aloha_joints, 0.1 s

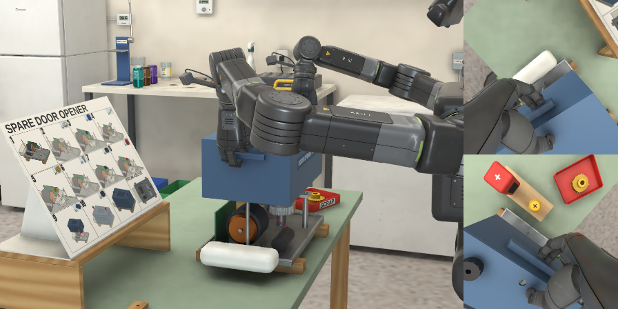R joints 101 63 -80 83 -71 100 -65, 480 -324 297, 0 83 -56, 0 -56 -83, 42, tips 16 20 124, 24 76 125, 7 77 125, -10 43 56, -22 42 51. L joints 101 25 -81 80 106 -88 147, 519 9 298, 0 -82 -57, 0 -57 82, 42, tips 15 -20 124, 24 -76 125, 6 -76 126, -10 -42 56, -22 -42 51. Torso joints 296. Base. Camera 11 1463 630, 33 -92 -22, -94 -34 0
[1.759, 0.444, -1.420, 1.400, 1.850, -1.536, 2.566, 0.43, 0.015, -0.020, 0.124, 0.024, -0.076, 0.125, 0.006, -0.076, 0.126, -0.010, -0.042, 0.056, -0.022, -0.042, 0.051, 1.759, 1.096, -1.403, 1.448, -1.233, 1.749, -1.139, 0.44, 0.016, 0.020, 0.124, 0.024, 0.076, 0.125, 0.007, 0.077, 0.125, -0.010, 0.043, 0.056, -0.022, 0.042, 0.051, 0.296, 0.000, 0.000, 0.000]

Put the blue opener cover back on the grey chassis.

[1.712, 0.453, -1.450, 1.438, 1.807, -1.486, 2.576, 0.28, 0.018, -0.047, 0.117, 0.023, -0.060, 0.122, 0.005, -0.060, 0.121, -0.010, -0.042, 0.057, -0.021, -0.041, 0.051, 1.727, 1.123, -1.467, 1.493, -1.246, 1.657, -1.154, 0.28, 0.020, 0.047, 0.117, 0.023, 0.061, 0.122, 0.006, 0.060, 0.120, -0.011, 0.043, 0.056, -0.022, 0.042, 0.051, 0.294, 0.000, 0.000, 0.000]
